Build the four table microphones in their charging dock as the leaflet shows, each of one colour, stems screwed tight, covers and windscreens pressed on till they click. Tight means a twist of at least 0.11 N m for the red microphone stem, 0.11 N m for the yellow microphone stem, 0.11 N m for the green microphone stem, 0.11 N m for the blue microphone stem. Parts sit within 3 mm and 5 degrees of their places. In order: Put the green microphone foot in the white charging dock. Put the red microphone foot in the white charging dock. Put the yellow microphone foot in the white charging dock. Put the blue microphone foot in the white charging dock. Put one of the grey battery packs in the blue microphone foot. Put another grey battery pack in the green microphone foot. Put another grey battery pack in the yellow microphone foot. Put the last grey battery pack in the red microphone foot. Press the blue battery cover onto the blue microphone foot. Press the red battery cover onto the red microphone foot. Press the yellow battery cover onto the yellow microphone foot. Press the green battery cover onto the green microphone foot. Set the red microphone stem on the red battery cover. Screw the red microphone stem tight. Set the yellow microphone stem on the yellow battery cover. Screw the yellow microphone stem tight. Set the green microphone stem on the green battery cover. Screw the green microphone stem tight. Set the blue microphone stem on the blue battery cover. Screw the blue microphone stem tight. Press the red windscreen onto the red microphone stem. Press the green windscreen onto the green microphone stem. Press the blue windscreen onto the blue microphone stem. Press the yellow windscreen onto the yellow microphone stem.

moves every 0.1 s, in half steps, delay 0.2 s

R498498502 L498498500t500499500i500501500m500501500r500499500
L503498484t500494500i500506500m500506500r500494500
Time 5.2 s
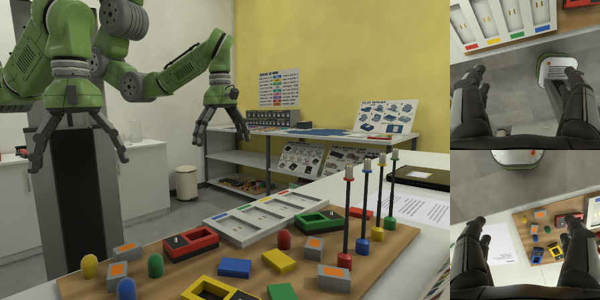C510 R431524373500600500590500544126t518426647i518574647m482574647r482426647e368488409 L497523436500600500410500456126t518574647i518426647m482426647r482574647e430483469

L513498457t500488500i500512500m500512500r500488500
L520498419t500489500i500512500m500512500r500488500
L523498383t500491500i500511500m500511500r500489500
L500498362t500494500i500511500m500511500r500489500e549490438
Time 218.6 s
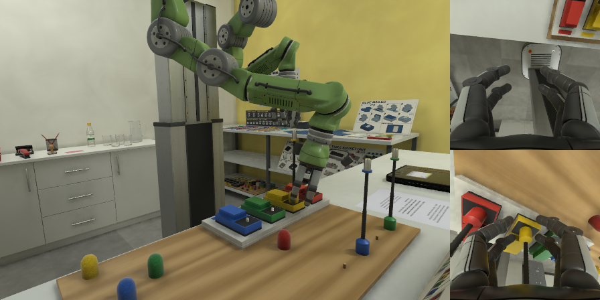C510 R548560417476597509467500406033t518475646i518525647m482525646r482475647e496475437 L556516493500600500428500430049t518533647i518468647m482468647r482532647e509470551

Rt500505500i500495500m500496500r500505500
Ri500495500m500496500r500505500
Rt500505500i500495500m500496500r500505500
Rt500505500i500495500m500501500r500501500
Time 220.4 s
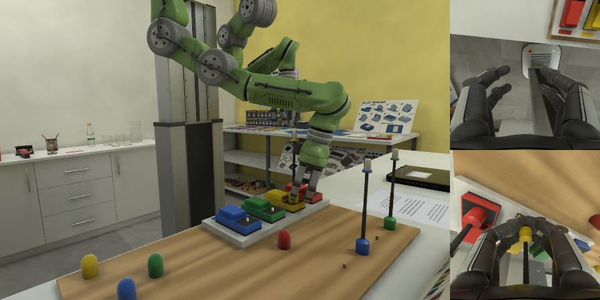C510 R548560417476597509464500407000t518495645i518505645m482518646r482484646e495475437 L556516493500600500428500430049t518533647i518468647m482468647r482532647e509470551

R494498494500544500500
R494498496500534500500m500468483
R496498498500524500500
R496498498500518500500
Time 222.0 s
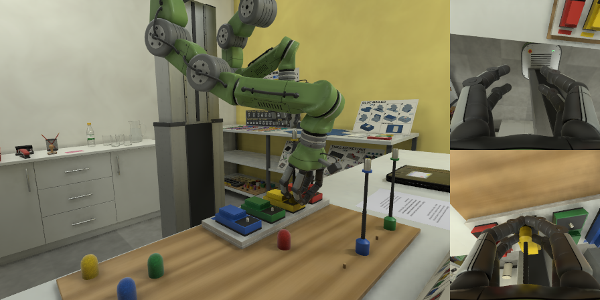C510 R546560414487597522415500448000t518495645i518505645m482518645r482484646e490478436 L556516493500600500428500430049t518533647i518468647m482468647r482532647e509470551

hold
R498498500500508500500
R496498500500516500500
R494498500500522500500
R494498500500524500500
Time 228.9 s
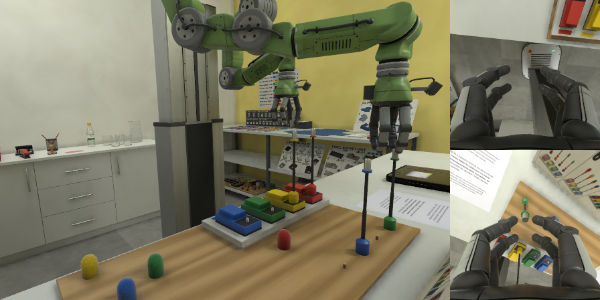C510 R590527397500600500471500404019t518483647i518518647m482518647r482482647e520456426 L556516493500600500428500430049t518533647i518468647m482468647r482532647e509470551

R498500500t500505500i500495500m500495500r500505500
R496500500t500505500i500495500m500495500r500505500
R496502500i500498500m500495500r500505500
Rt500500499i500500499m500495500r500505500
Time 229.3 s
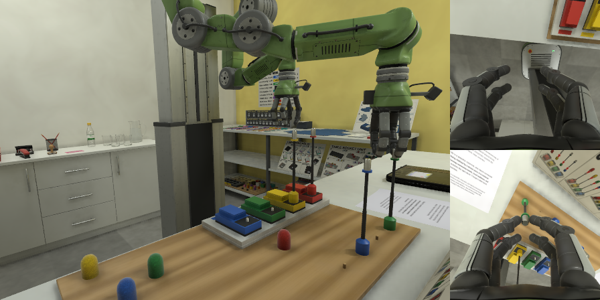C510 R591528397500600500471500404010t518488647i518514647m482513647r482487647e520456426 L556516493500600500428500430049t518533647i518468647m482468647r482532647e509470551

Ri500500499m500495500r500505500
Rm500495500r500505500
Rt500505499i500494498m500495498r500505498
Rt500512496i500484494m500486493r500514493
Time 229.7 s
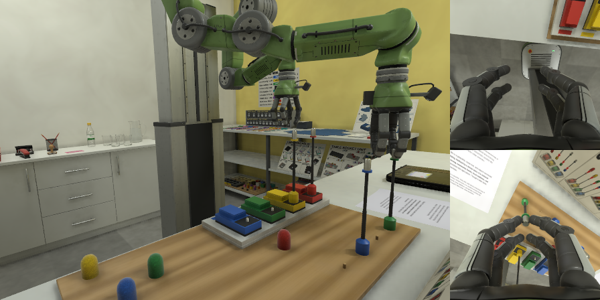C510 R590528397500600500471500404010t518488646i518514647m482508647r482492647e520456426 L556516493500600500428500430049t518533647i518468647m482468647r482532647e509470551

Rm500486492
Rt500510495r500513493
Rt500511495i500483493m500486493r500514493
R496498500
Rt500512495i500482492m500485492r500515492
Ri500481492r500516492
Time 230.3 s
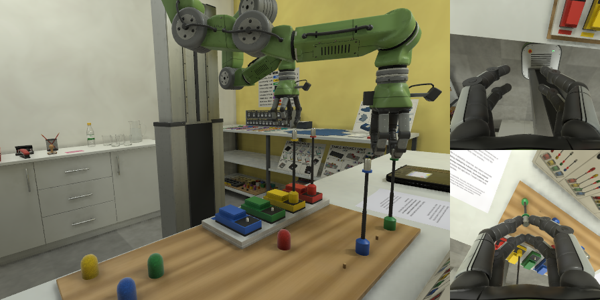C510 R590528397500600500471500404006t518491646i518513646m482505646r482494646e520456426 L556516493500600500428500430049t518533647i518468647m482468647r482532647e509470551

Rt500512494m500484491
Rt500513494i500480491m500483491r500517491
R498492502i500479491m500482491
R498480502t500514493i500479490m500482490r500518490
R488462501i500478490m500481490r500519490
R468440504t500515492r500519489
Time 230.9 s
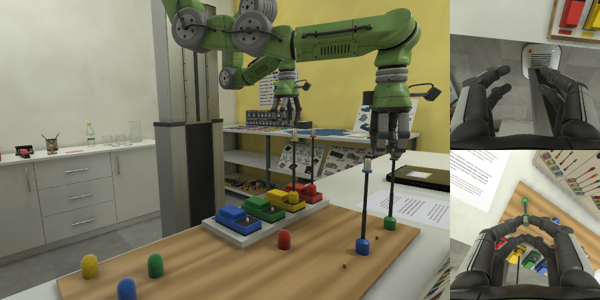C510 R590527397500600500471500404006t518491646i518513646m482505645r482495646e519456427 L556516493500600500428500430049t518533647i518468647m482468647r482532647e509470551

R439432505t500516492i500476488m500479488r500521488
R415434510t500518491i500473486m500476486r500524486
R395452512t500520489i500470483m500473483r500526483
R381476513t500521488i500468482m500472482r500528482e403504531 Le502502500
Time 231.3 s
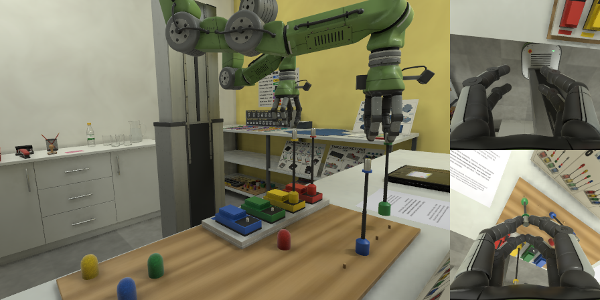C510 R582516398501600499471500404005t518491646i518513646m482505645r482495645e509456430 L556516493500600500428500430049t518533647i518468647m482468647r482532647e509470551

R373494512e397518534
R371502512e399530536
R371502514e401538539 Le502502500
R370500516e402526545
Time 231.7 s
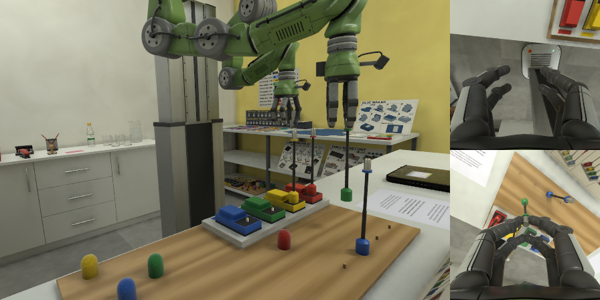C510 R555511401502600499471500404005t518491646i518512646m482505645r482495645e487460437 L556516493500600500428500430049t518533647i518468647m482468647r482532647e509471551

R379500515
R393502512
R413506509
R439514507
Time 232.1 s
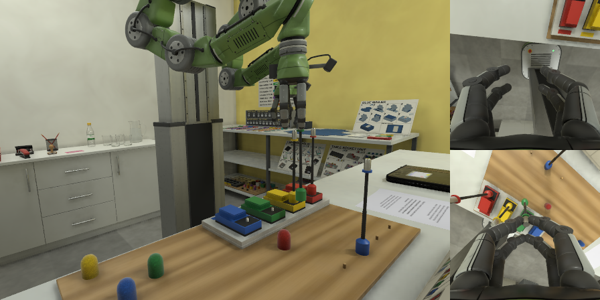C510 R533511404502600499471500404005t518491646i518512646m482505645r482495645e468464447 L556516493500600500428500430049t518533647i518468647m482468647r482532647e509471551

R463518505
hold
hold
hold
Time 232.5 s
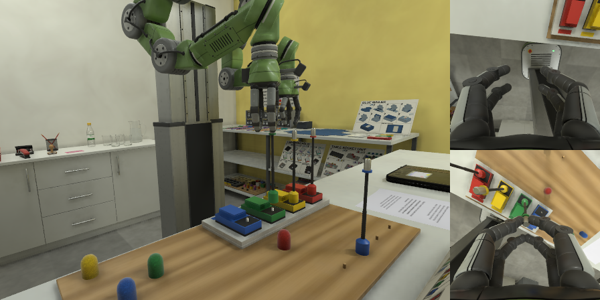C510 R522514405501600500471500404005t518491646i518512646m482505645r482495645e462464452 L556516493500600500428500430049t518533647i518468647m482468647r482532647e509471551

R498500500
R498502500
R500504500
R502506502
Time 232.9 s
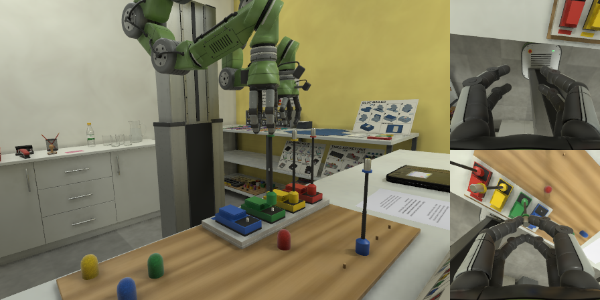C510 R522514405500600500471500404005t518491646i518512646m482505645r482495645e462464452 L556516493500600500428500430049t518533647i518468647m482468647r482532647e509471551

R502508502
hold
R500504500
R500502500
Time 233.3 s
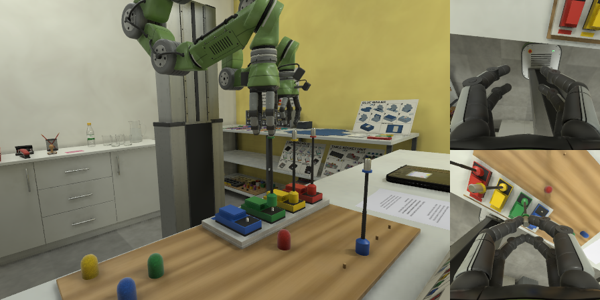C510 R523515405500600500471500404005t518491646i518512646m482505645r482495645e462465451 L556516493500600500428500430049t518533647i518468647m482468647r482532647e509471551

hold
hold
hold
hold
R500500500
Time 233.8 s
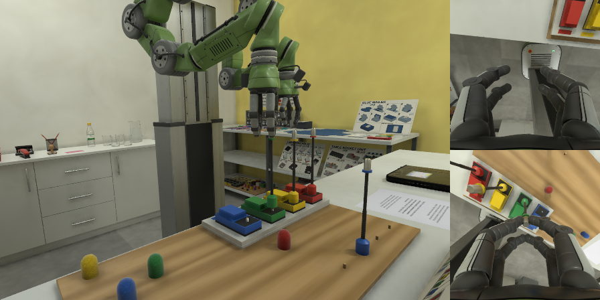C510 R523516405500600500471500404005t518491646i518512646m482505645r482495645e462465451 L556516493500600500428500430049t518533647i518468647m482468647r482532647e509471551

hold
R502500500
hold
R500500500
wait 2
R498500500
R498502500
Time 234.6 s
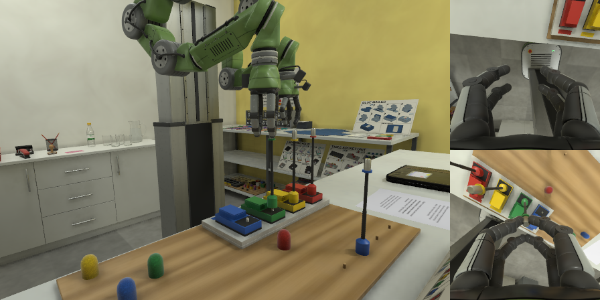C510 R523516405500600500471500404005t518491646i518512646m482505645r482495645e462465451 L556516493500600500428500430049t518533647i518468647m482468647r482532647e509471551

R500504500
R500506500
R500506502
R500506502
R500506500
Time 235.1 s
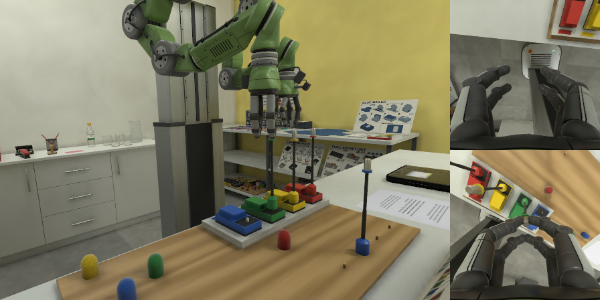C510 R523517405500600500471500404005t518491646i518512646m482505645r482495645e462466451 L556516493500600500428500430049t518533647i518468647m482468647r482532647e509471551

hold
hold
hold
R500504502500514500500
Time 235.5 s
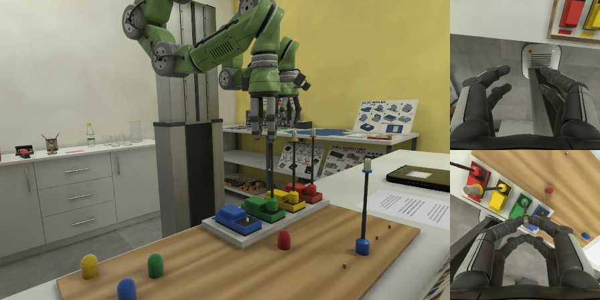C510 R523518405500600500471500404005t518492646i518512646m482505645r482495645e462466451 L556516493500600500428500430049t518533647i518468647m482468647r482532647e509471551

R502506506500536500500
R505504510500570500500
R509504513502600500500
R513504511502618500500
R515504509502622500500
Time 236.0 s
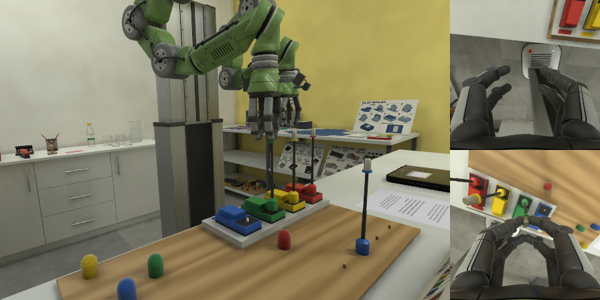C510 R524518407500600499433500426005t518492646i518512646m482505645r482495645e462469451 L556516493500600500428500430049t518533647i518468647m482468647r482532647e509471551

R516504505502622500500
R514504501502622500500
R514504497502622500500
R514504495502622500500
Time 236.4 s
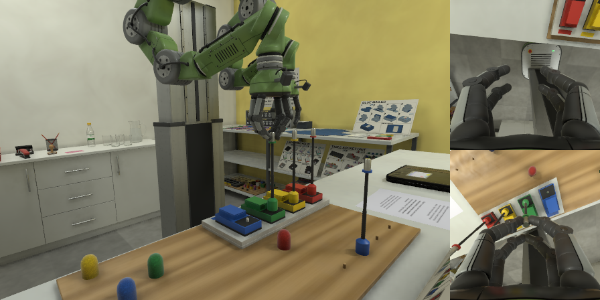C510 R528518408500600500400500502004t518492646i518512646m482505645r482495645e465473449 L556516493500600500428500430049t518533647i518468647m482468647r482532647e509471551

R513504491500622500500
R509504489500622500500
R507504486502622500500e515508489
R505504484502622500500e513500491
